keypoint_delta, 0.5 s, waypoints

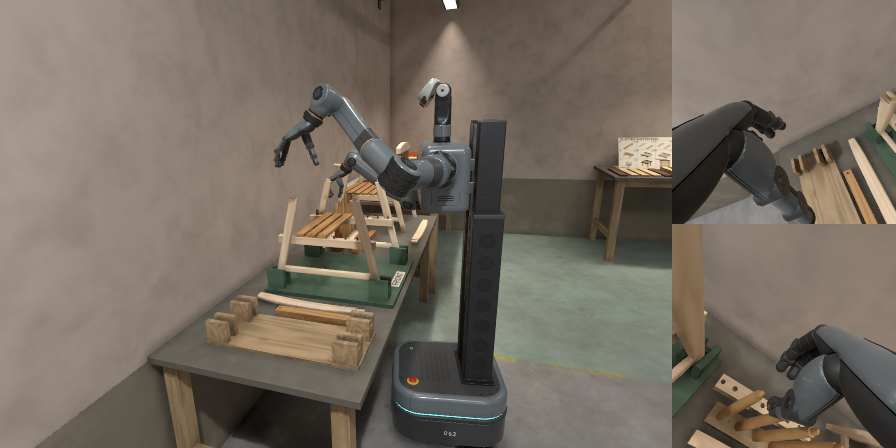R -21 418 2023, 1 100 1, -95 0 32, 33, tips 17 23 123, 26 72 124, 6 73 124, -15 73 121. L -129 155 1296, 0 100 0, 99 0 -16, 96, tips 17 13 122, 29 -106 123, 6 -107 125, -18 -107 121. Base. Camera 703, -1 27 96, 100 4 0

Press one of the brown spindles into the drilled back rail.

R500518493504500499496500503t500499501i500500500m500499500r500500500 L500500500 B500500500
